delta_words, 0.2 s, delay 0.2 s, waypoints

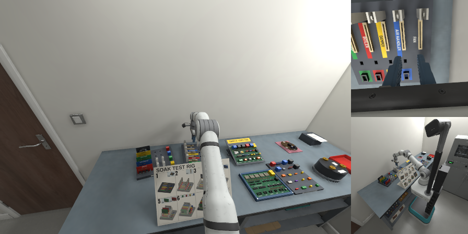R 153 658 776, 1 100 0, -9 0 100, 26. Base. Camera 791, 0 49 87, 100 0 0

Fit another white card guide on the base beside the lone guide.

R left 46 up 5 near 27 cw 1 B500500500
